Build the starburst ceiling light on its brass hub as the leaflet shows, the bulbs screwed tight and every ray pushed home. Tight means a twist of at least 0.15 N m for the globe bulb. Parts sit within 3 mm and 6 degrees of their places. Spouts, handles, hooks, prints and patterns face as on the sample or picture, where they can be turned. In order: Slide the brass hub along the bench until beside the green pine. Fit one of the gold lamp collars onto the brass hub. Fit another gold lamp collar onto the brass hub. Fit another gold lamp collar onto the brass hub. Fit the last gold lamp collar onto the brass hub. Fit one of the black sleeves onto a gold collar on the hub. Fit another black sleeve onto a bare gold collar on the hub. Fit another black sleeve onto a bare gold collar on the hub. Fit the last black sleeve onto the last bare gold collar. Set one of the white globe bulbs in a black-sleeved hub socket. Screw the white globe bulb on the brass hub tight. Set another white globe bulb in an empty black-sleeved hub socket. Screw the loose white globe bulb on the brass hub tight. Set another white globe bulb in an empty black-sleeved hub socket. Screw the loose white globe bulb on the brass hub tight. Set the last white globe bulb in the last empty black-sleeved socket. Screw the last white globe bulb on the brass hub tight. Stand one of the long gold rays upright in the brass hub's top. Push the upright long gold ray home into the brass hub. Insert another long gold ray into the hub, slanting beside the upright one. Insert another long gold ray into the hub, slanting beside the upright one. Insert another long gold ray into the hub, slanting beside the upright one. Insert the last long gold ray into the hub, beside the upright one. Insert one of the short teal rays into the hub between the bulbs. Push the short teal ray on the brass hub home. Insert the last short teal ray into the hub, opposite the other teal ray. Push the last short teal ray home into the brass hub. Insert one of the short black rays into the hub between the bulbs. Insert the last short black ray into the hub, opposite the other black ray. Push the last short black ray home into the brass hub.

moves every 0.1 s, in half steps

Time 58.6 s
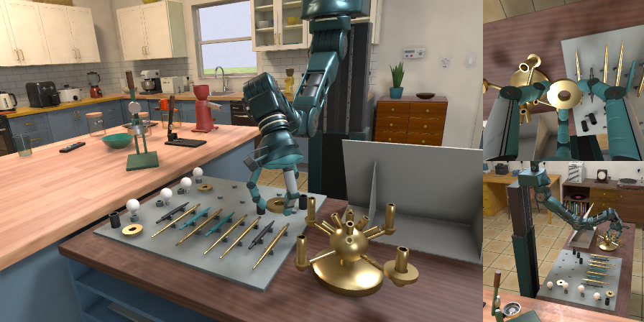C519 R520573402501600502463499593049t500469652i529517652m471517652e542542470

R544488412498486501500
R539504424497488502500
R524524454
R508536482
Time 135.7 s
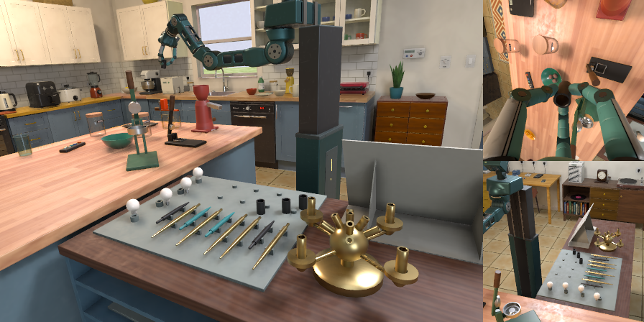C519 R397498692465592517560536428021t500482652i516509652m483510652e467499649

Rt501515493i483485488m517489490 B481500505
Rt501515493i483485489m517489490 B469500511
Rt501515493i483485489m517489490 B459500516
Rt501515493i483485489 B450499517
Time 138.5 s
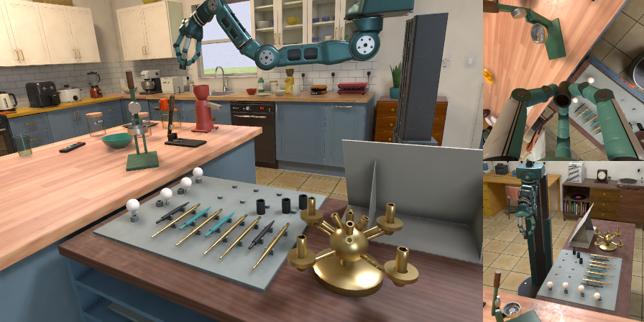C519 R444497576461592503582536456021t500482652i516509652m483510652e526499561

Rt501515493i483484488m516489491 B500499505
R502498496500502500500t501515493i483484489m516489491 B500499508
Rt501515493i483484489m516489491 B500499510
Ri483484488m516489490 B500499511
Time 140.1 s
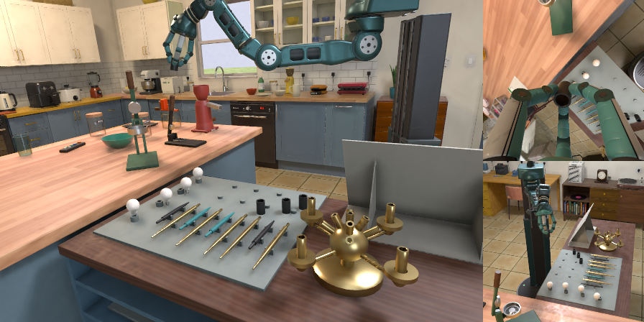C519 R442497545461592497588536469021t500482652i516509652m483510652e525499544

Rt501516492i483484488m516489491 B500499517
Rt501516492i483484488m516489491 B500499517
Rt501516492i483484488m516489491 B500499515
Rt501516492i483484488m516489491 B500499515
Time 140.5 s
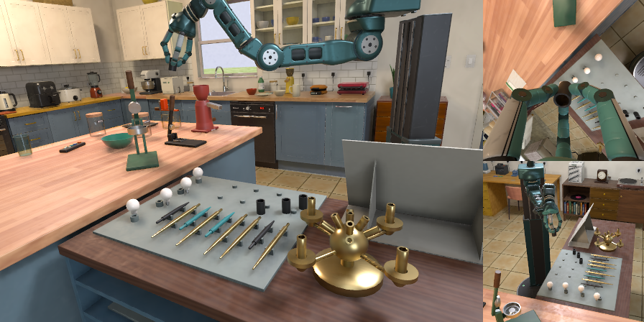C519 R443497536461592495590536474021t500482652i516509652m483510652e525499539

Rt501516492i483484488m516489491 B500499514
Rt501516492i483484488m516489491 B501499513
Rt501516492i483484488m516489491 B501499511
Rt501516492i483484488m516490491 B500499510
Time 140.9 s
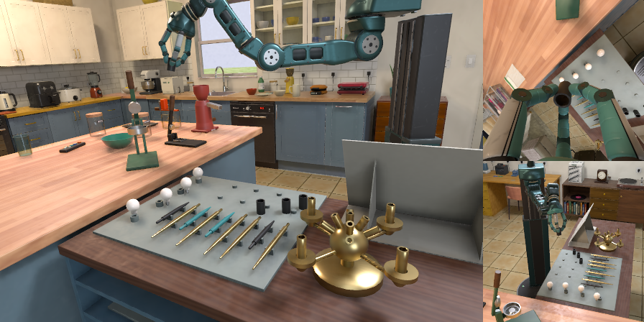C519 R443497529462592494590536477021t500482652i516509652m483510652e525499535

Rt501516492i483484488m516490491 B500499509
Rt501516492i483484488m516490491 B500499506
Rt501516492i483484488m516490491 B500499505
Rt501516492i483484488m516490491
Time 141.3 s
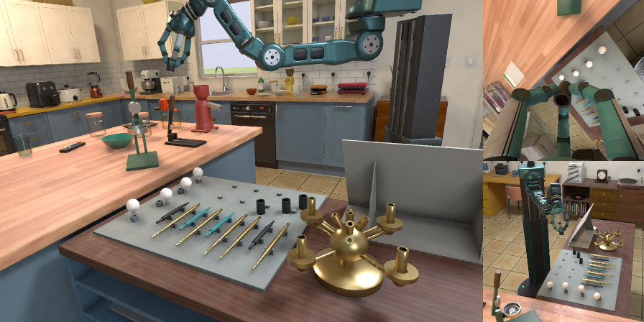C519 R443497525462592493591536479021t500482652i516509652m483510652e526499533

Rt501516492i483484488m516490491
Rt501516492i483484488m516490491 B500499500
Rt501516492i483484488m516490491
Rt501516492i483484488m516490491 B500499501
Rt501516492i483483488m516490491 B500499502
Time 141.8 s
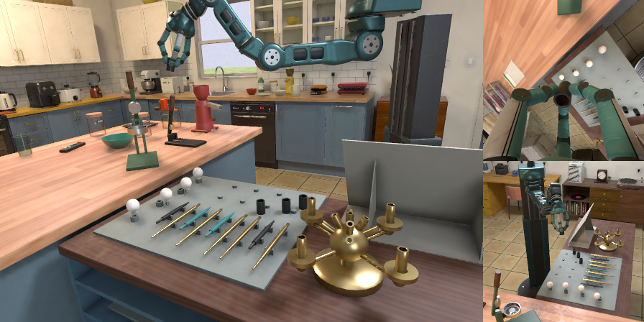C519 R443497525462592493591536479021t500482652i516509652m483510652e526499533

Rt501516492i483483488m516490491 B500499503
Rt501516492i483483488m516490491 B499499504
Rt501516492i483483488m516490491 B499499505
Rt501516492i483483488m516490491 B500499504
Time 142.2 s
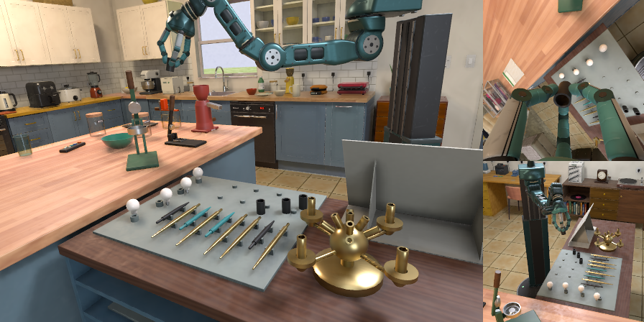C519 R444497523462592492591536480021t500482652i516509652m483510652e526499531

Rt501516492i483483488m516490491 B500499504
Rt501516492i483483488m516490491 B500499506
Rt501516492i483483488m515490491 B500499507
Rt501516492i483483488m515490491 B500499507
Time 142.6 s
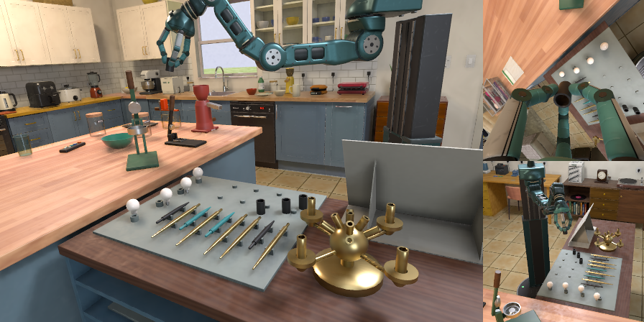C519 R444497520462592492591536481021t500482652i516509652m483510652e526499530

Rt501516492i483483488m516490491 B500499507
Rt501516492i483483488m516490491 B500499507
Rt501516492i483483488m516490491 B500499507
Rt501516492i483483488m516490491 B499499508
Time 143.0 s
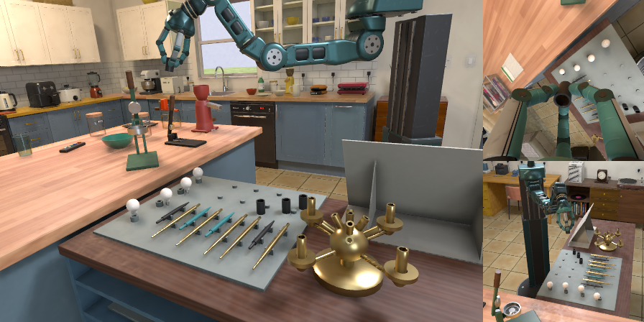C519 R445497516462592491592536483021t500482652i516509652m483510652e526499528

Rt501516492i483483488m516490491 B499499508
Rt501516492i483483488m516490491 B500499508
Rt501516492i483483488m516490491 B500499508
Rt501516492i483483488m516490491 B500499510
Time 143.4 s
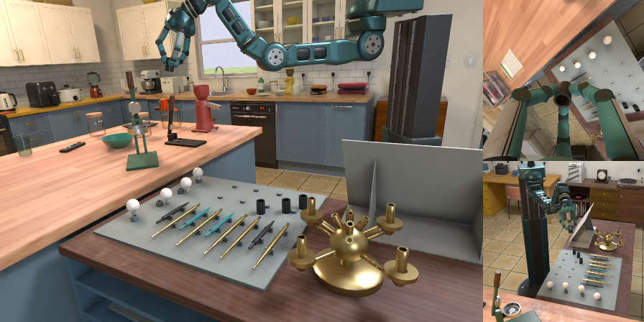C519 R446497511462592490592536486021t500482652i516509652m483510652e527499525

Rt501516492i483483488m515490491 B500499510
Rt501516492i483483488m515490491 B500499509
Rt501516492i483483488m515490491 B500499509
Rt501516492i483483488m515490491 B500499509
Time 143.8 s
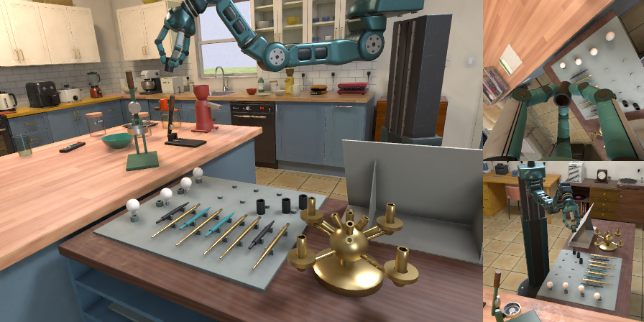C519 R446497506463592489593536488021t500482652i516509652m483510652e527499522

Rt501516492i483483488m515490492 B500499510
Rt501516492i483483488m515490492 B500499510
Rt501516492i483483488m515490492 B500499509
Rt501516492i483483488m516490491 B500499508
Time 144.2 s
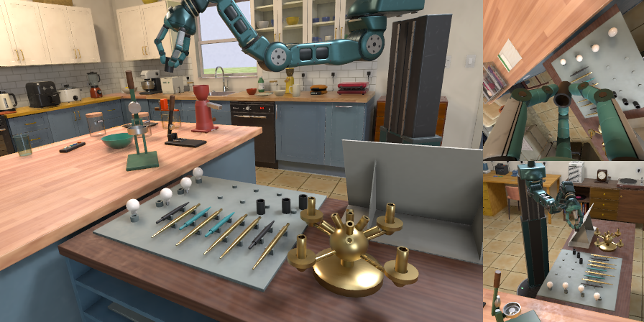C519 R448497501463592488593536491021t500482652i516509652m483510652e528499520

Rt501516492i483483488m516490491 B500499508
Rt501516492i483483488m516490491 B500499508
Rt501516492i483483488m515490492 B500499509
Rt501516492i483483488m515490492 B500499508
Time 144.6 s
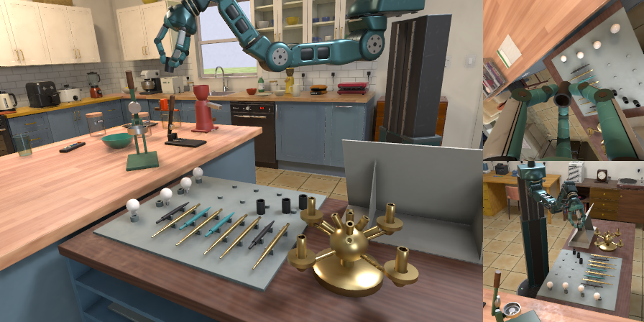C519 R449497497463592487593536493021t500482652i516509652m483510652e529499517

Rt501516492i483483488m515490492 B500499508
Rt501516492i483483488m516490491 B499499507
Rt501516492i483483488m516490491 B499499507
Rt501516492i483483488m515490492 B500499505
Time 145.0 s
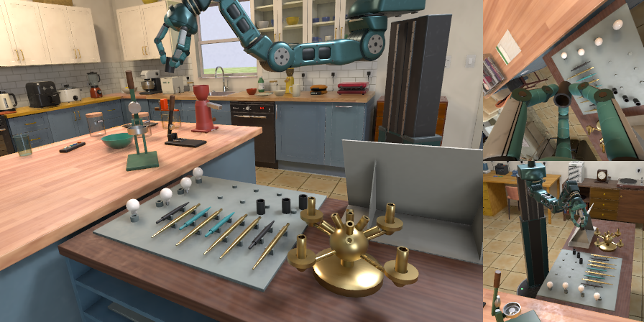C519 R450497493464592486593536495021t500482652i516509652m483510652e530499515

Rt501516492i483483488m515490492 B500499505
Rt501516492i483483488m515490492 B500499506
Rt501516492i483483488m516490492 B500499505
Rt501516492i483483488m516490492 B500499504
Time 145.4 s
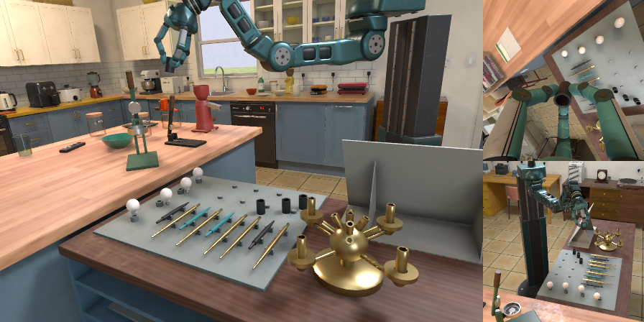C519 R450497490464592486593536496021t500482652i516509652m483510652e530499513

Rt501516492i483483488m516490491 B500499504
Rt501516492i483483488m516490491 B500499503
Rt501516492i483483488m516490491 B500499502
Rt501516492i483483488m516490491
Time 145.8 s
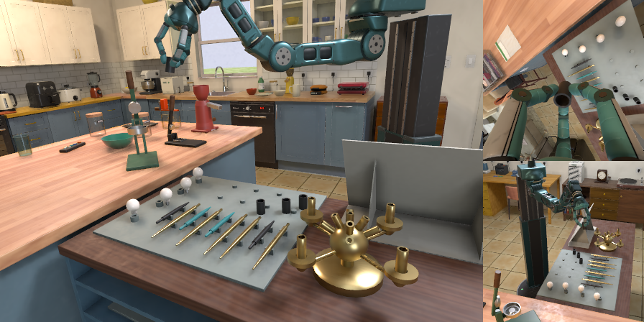C519 R451497489464592485593536497021t500482652i516509652m483510652e530499512

Rt501516492i483483488m516490491 B500499501
Rt501516492i483483488m516490491 B500499501
Rt501516492i483483488m516490491 B500499508
Rt501516492i483483488m516490491 B499499520
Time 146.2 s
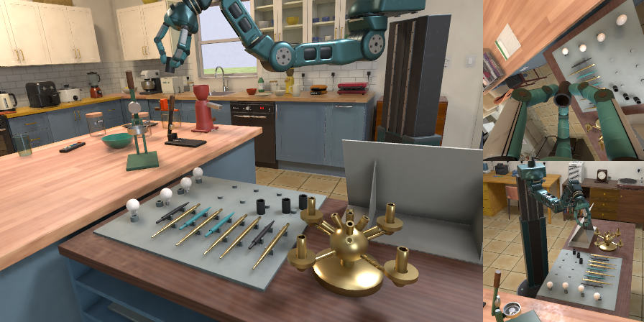C519 R452497486464592485593536498021t500482652i516509652m483510652e530499512

R501500498t501516492i483483488m516490491 B499499537
R502500494t501516492i483483488m516490491 B500499550
R503500493t501516492i483483488m516490491 B500499561
R503500495t501516492i483483488m516490491 B500499570
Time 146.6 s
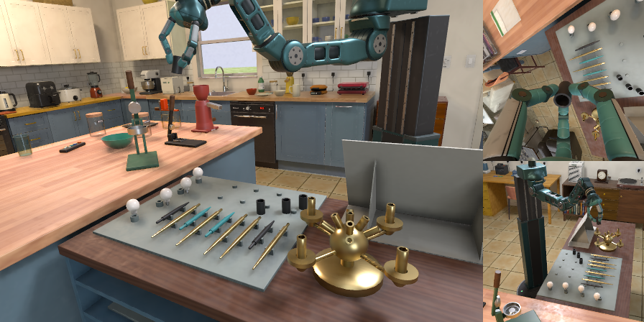C519 R463497459467592479592536513021t500482652i516509652m483510652e536499498

R502500496500498500500t501516492i483483488m516490491 B500499573
Rt501516492i483483488m516490491 B501499572
Rt501516492i483483488m516490491 B501499568
Rt501516492i483483488m516490491 B501499561
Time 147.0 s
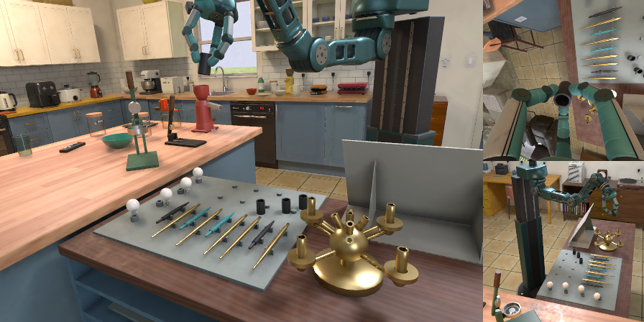C519 R486497426472592473587536533021t500482652i516509652m483510652e549499480

Rt501516492i483483488m516490491 B501499550
R500500503t501516492i483483488m516490491 B501499536
R499500504t501516492i483483488m516490491 B502499521
R497500506t501516492i483483488m516490491
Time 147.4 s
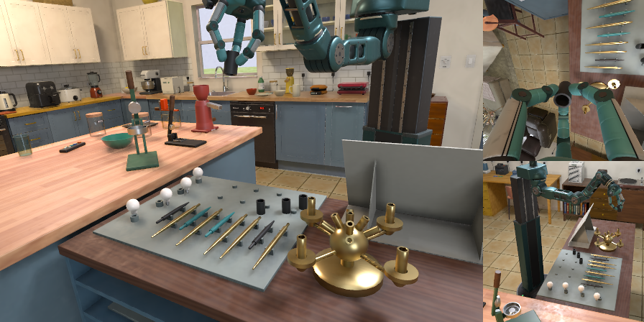C519 R498497413475592471584536540021t500482652i516509652m483510652e557499471

R493498507t501516492i483483488m516490491
R494500503t501516492i483483488m516490491
Rt501516492i483483488m516490491
Rt501516492i483483488m516490491
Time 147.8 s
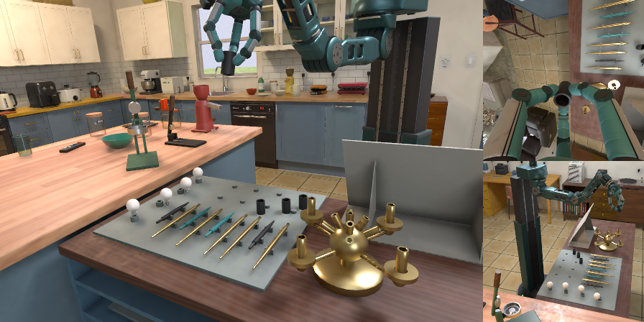C519 R496497414475592470584536540021t500482652i516509652m483510652e556499471

Rt501516492i483483488m516490491
R501498501500502500500t501516492i483483488m516490491
R499500501t501516492i483483488m516490491
Rt501516492i483483488m516490491
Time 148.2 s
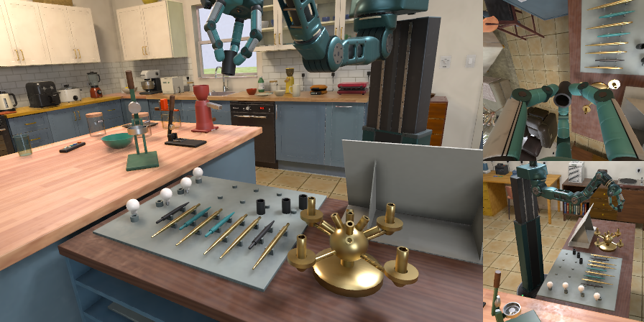C519 R496497414475592471585536540021t500482652i516509652m483510652e556499471

R500500500t501516492i483483488m516490491
R501500499t501516492i483483488m516490491 B500500500
R513512491501498499500t501516492i483483488m516490491
R528526480503494497500t501516492i483483488m516490491
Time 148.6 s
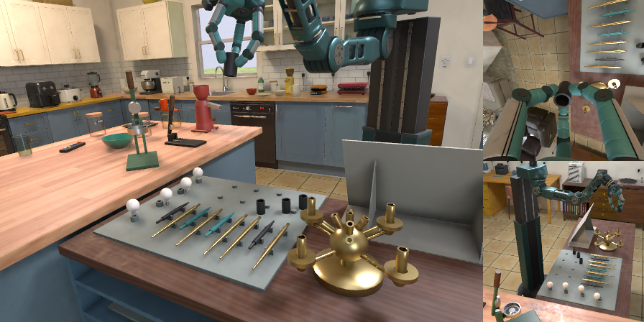C519 R498499412476593471584535541021t500482652i516509652m483510652e557499470

R545542466506490497500t501516492i483483488m516490491
R558554454507488496500t501516492i483483488m516490491
R567562448509486495500t501516492i483483488m516490491
R571566447509486495500t501516492i483483488m516490491
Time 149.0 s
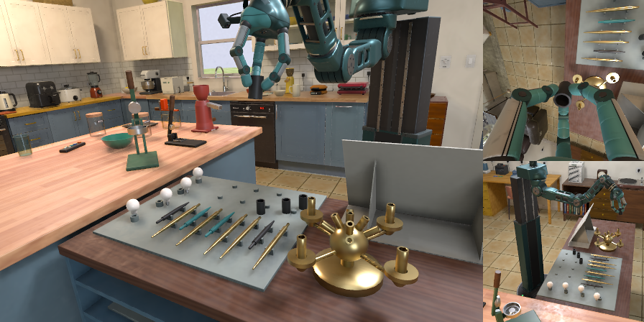C519 R511511403481595474581530550021t500482652i516509652m483510652e563506466

R575568449507484496500t501516492i483483488m516490491
R575568452507484496500t501516492i483483488m516490491
R575568452506484495500t501516492i483483488m516490491
R577568453506484495500t501516492i483483488m516490491
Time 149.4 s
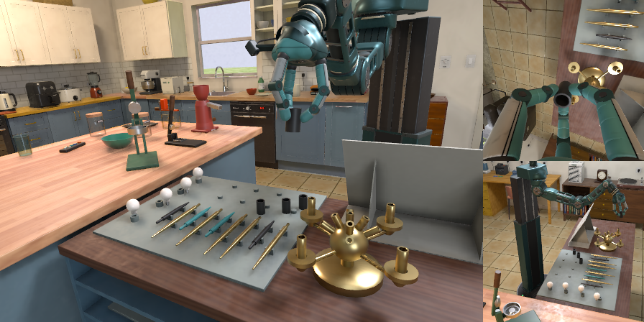C519 R527525393487596477576525561021t500482652i516509652m483510652e572514462

R578568455507484496500t501516492i483483488m516490491
R579568456507484496500t501516492i483483488m516490491
R578568457506486495500t501516492i483483488m516490491
R579566459506486495500t501516492i483483488m516490491
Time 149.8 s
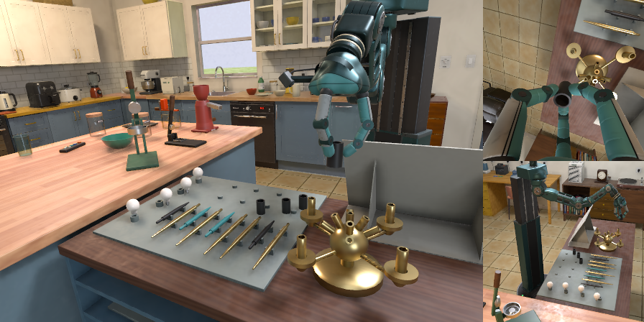C519 R544540383492598481569519570021t500482652i516509652m483510652e581520459

R579570462506484497500t501516492i483483488m516490491
R579570464506484497500t501516492i483483488m516490491
R579572467504484496500t501516492i483483488m516490491
R579570467504486496500t501516492i483483488m516490491
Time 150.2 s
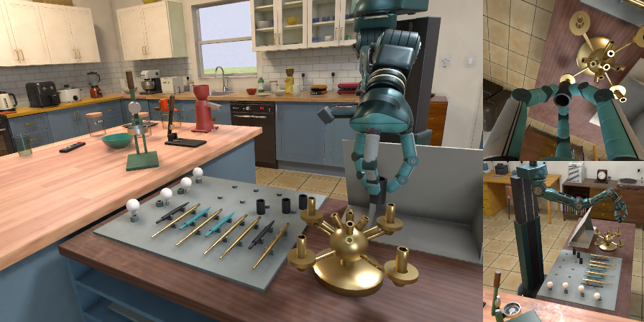C519 R561555376497599484561514578021t500482652i516509652m483510652e590524457

R567576473503488497500t501516492i483483488m516490491
R552576479501490499500t501516492i483483488
R531568490501494499500t501516492i483483488
R513552496t501516492i483483488
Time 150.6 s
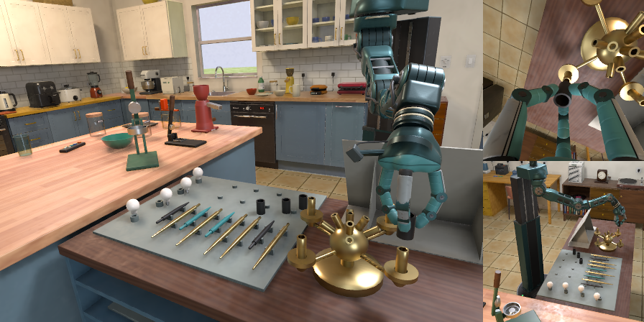C519 R570570372499599487556512582021t500482652i516509652m483510652e596528457

R501530499t501516492i483483488
Rt501516492i483483488
Rt501516492i483483488
Rt501516492i483483488
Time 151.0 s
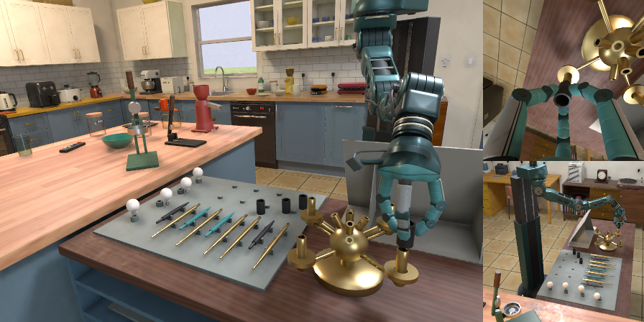C519 R570572372499599486556512582021t500482652i516509652m483510652e596529458

R500500503t501516492i483483488
R500506503t501516492i483483488
R499514501499500501500t501516492i483483488
R499518501t501516492i483483488
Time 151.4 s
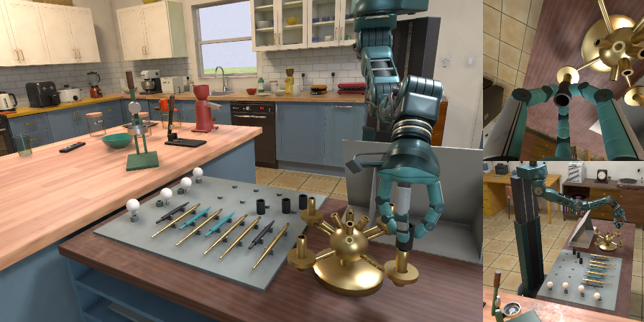C519 R570574372498599486556513582021t500482652i516509652m483510652e596530458

R499520501t501516492i483483488
R500524500t501516492i483483488
R500532500t501516492i483483488
R500536500t501516492i483483488
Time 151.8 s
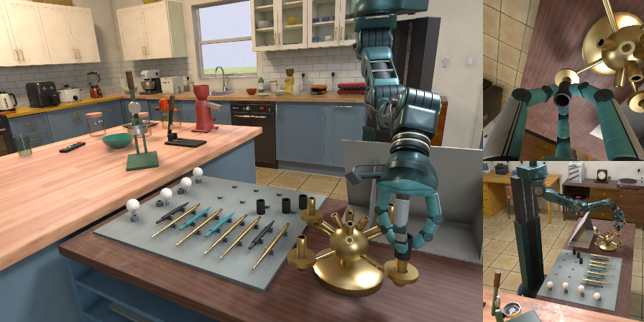C519 R570580372498599486556513582021t500482652i516509652m483510652e596531459

R500538500t501516492i483483488
R500530500t501516492i483483488
R500520500t501516492i483483488
R500510500t501516492i483483488
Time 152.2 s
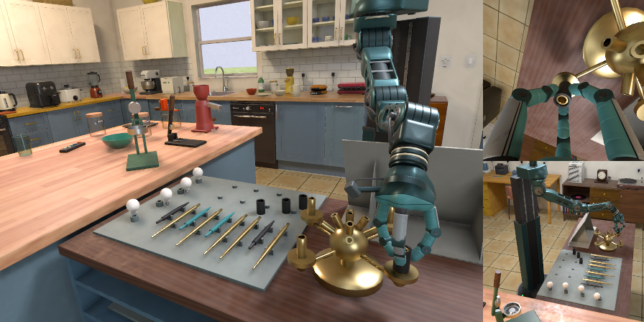C519 R570586372498599486556513582021t500482652i516509652m483510652e596532459

Rt501516492i483483488
Rt501516492i483483488
Rt501516492i483483488
Rt501516492i483483488
R497500500t501516492i483483488
R493500498499502501500t501516492i483483488
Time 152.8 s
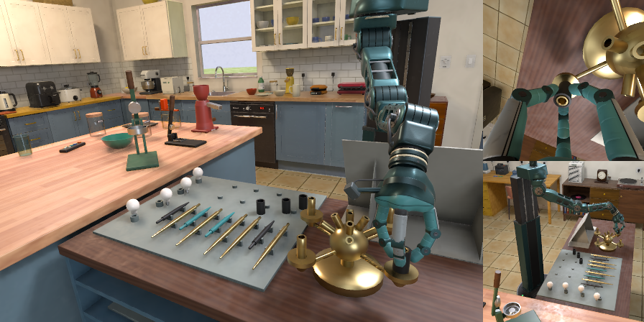C519 R570586372498599486556513582021t500482652i516509652m483510652e596532459

R489500497497502500500t501516492i483483488
R483500494496502501500t501517492i481483487m518490490
R478498494496504501500t501519490i479481485m520488488
R475498493496504501500t501520489i476480482m523487486
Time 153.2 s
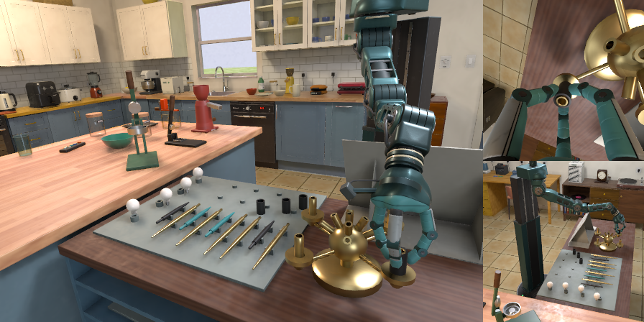C519 R568586371498599483558515580021t500482652i516509652m483510652e595531459

R475500493494504503500t501521488i475480481m524486485
R478498494494504503500t501521488i476480481
R480498496t501521488i476480482
R483498497499502501500t501521488i476480482
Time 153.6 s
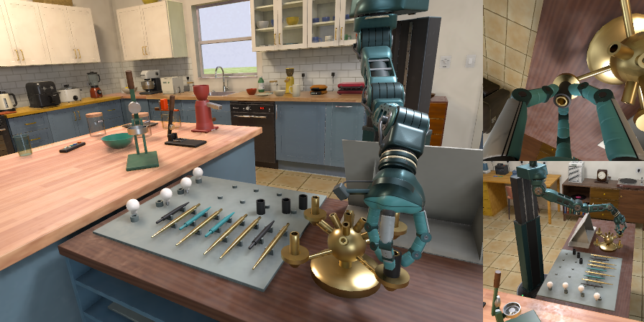C519 R564586370497598481560518578021t500482652i516509652m483510652e594530459

R489498497499502501500t501521489i476480482
Rt501521489i476480483
Rt501521489i477480483
Rt501521489i476480483
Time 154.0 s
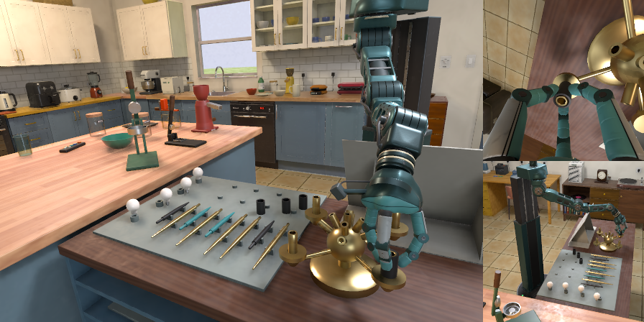C519 R563586370496598480560518578021t500482652i516509652m483510652e594529458

Rt501516492i482483487m518489490
R499500501t501515493i483484489m516490491
Rt501510495i488490493m511494494
Rt500503499i497497499m503498499
R501500501t500499500i501500500m499500500
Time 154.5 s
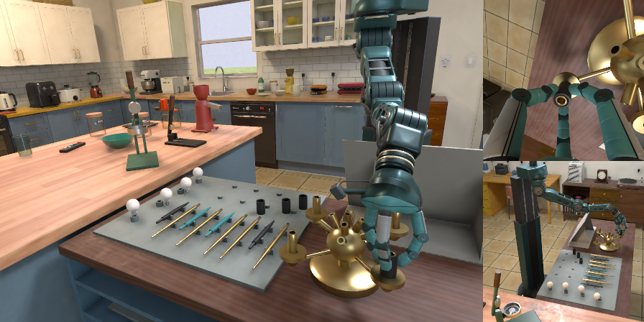C519 R563586370496598480560518578022t500481652i516509653m482510652e593529458

hold
R501496501t500499499i501501499m499501499
R501482501t500499499i502501499m498501499
R501462501t500493500i507504500m494503500
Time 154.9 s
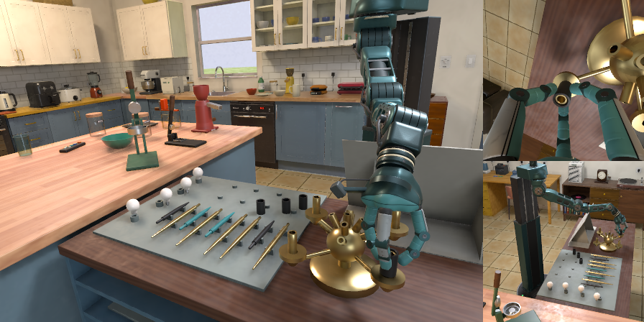C519 R563585370496598480560518578027t500479652i518511652m480511652e594530459

R505438506501502501500t500489500i509505500m491505501
R511424520503506503500t500491500m494504501
R521428546504518504500t500496500
R526442574505526506500
